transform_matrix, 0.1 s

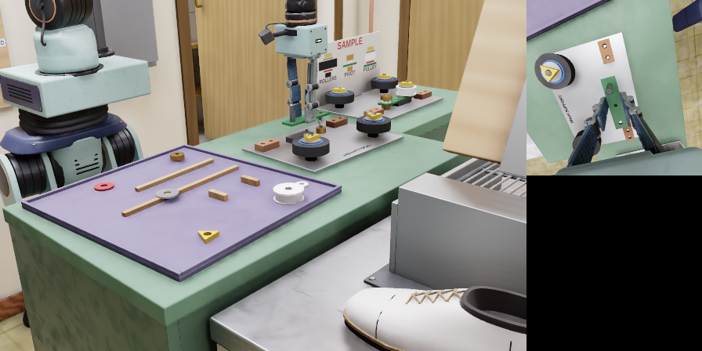R 468 294 69, 1 1 -100, -100 4 -1, 29. Base. Camera 1318 -659 417, -67 65 -36, 71 71 -4
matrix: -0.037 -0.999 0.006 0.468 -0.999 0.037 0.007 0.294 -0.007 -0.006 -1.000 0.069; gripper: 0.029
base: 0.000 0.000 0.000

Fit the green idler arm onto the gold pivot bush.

matrix: -0.038 -0.999 0.007 0.469 -0.999 0.038 0.007 0.294 -0.007 -0.006 -1.000 0.067; gripper: 0.021
